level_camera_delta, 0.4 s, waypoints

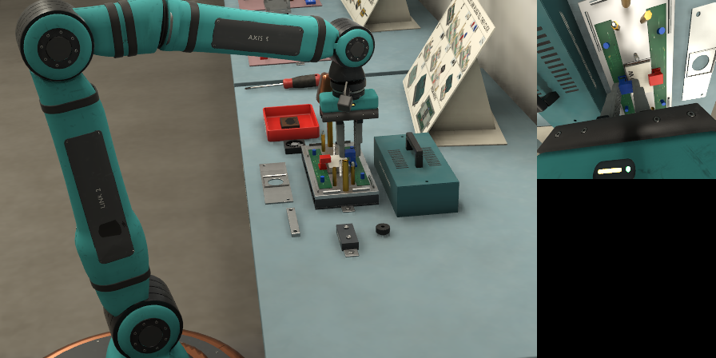R 126 716 1606, 0 100 0, -100 0 -7, 21. Base. Camera 782, -2 43 90, 100 5 0

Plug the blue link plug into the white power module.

R500510500500500500479
